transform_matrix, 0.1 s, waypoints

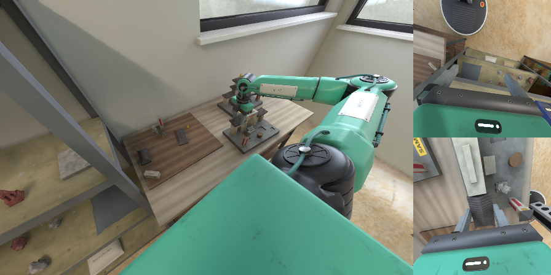R 435 -569 976, 0 0 -100, -99 14 0, 51. L 316 278 1222, 0 0 -100, 0 100 0, 110. Base. Head -41 48. Camera 112 -53 1479, 50 -44 -75, -66 -75 0
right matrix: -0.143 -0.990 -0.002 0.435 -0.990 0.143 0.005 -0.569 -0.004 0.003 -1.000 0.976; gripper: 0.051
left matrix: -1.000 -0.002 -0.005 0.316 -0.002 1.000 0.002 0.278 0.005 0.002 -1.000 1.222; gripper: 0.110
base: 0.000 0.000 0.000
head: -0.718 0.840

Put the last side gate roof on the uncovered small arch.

right matrix: -0.142 -0.990 -0.001 0.435 -0.990 0.142 0.004 -0.569 -0.003 0.002 -1.000 0.971; gripper: 0.041
left matrix: -1.000 -0.001 -0.001 0.316 -0.001 1.000 0.001 0.278 0.001 0.001 -1.000 1.222
base: 0.000 0.000 0.001
head: -0.715 0.840
